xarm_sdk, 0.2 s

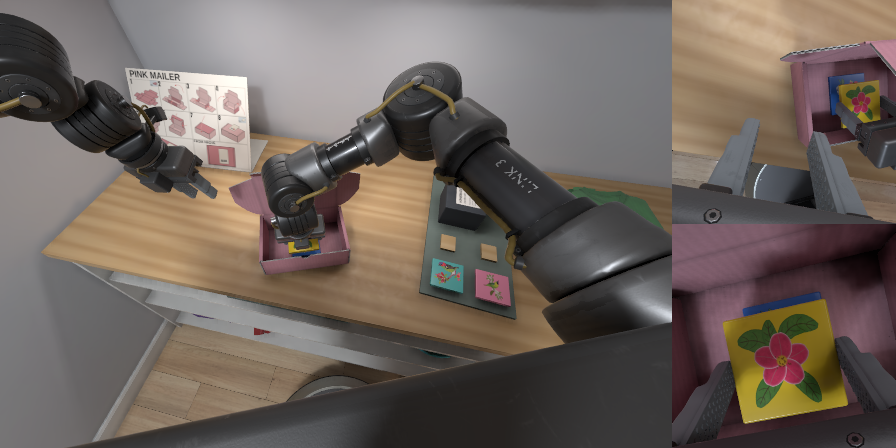R 524 7 67, 37 -1 -93, -1 -100 0, 79. L 549 198 250, 20 -25 -95, -35 -92 17, 39. Head -10 53. Camera 123 -11 647, 59 -11 -80, -17 -98 0
right.set_servo_cartesian([524.1, 7.1, 67.0, 179.9, -21.9, -0.6])
right.set_gripper_position(611)
left.set_servo_cartesian([549.0, 198.4, 250.2, 169.6, -16.0, -17.7])
left.set_gripper_position(304)
head.move(-10.0, 53.0)

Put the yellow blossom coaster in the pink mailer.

right.set_servo_cartesian([537.1, 3.1, 34.5, 180.1, -22.2, -0.7])
right.set_gripper_position(561)
left.set_servo_cartesian([549.3, 197.4, 250.6, 169.7, -15.9, -17.7])
